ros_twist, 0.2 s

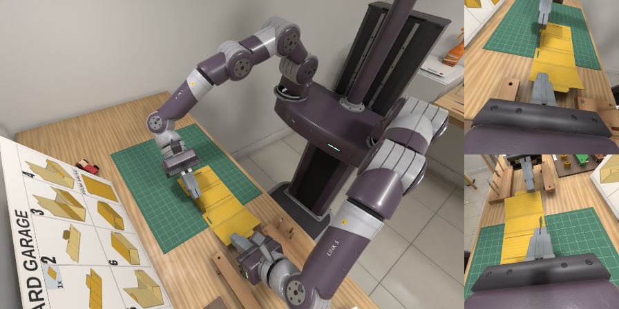R 568 -100 51, 7 82 -57, 100 -9 -1, 1. L 567 72 35, -7 -84 -53, -100 9 0, 0. Base. Camera 791 235 621, -51 -48 -71, -74 67 8

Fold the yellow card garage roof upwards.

right_twist: {linear: {x: 0.000, y: 0.000, z: 0.000}, angular: {x: 0.00, y: 0.00, z: 0.00}}
right_gripper: {position: 0.000}
left_twist: {linear: {x: -0.005, y: -0.037, z: 0.077}, angular: {x: 0.00, y: 0.00, z: 0.00}}
left_gripper: {position: 0.000}
cmd_vel: {linear: {x: 0.000, y: 0.000}, angular: {z: 0.00}}
